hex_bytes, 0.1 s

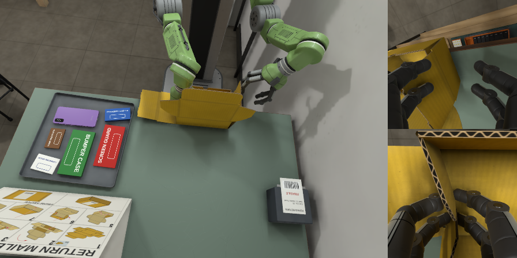R 27 791 446, 0 100 0, 100 0 -3, 0, tips 18 -6 146, 18 8 146, -18 6 146, -18 -8 146. L 289 692 473, -44 89 -7, 84 38 -40, 56, tips 18 36 147, 18 -36 147, -18 -35 147, -18 36 147. Base. Camera 808, 9 91 41, 100 -10 0

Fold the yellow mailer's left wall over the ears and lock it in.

800800800800800800FFF8008008008008008008008008008008008007E67CF8268358327208DE800800800800800800800800800800800800800800800
